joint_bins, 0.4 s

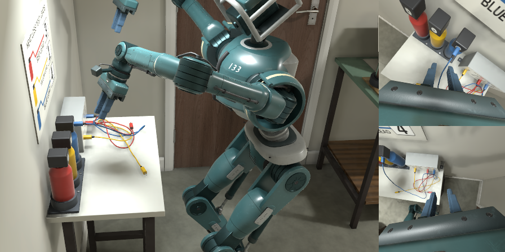R joints 145 67 -109 103 -73 96 -154, 431 -341 360, 38 7 -92, 17 -98 0, 27. L joints 118 10 -109 87 -90 77 -91, 542 16 220, 46 10 -88, 23 -97 1, 27. Torso joints 330. Base. Camera 645 1280 966, -25 -81 -53, -96 28 3

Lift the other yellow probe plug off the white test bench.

128 128 128 128 128 128 128 62 133 123 122 145 135 150 199 62 128 128 128 128
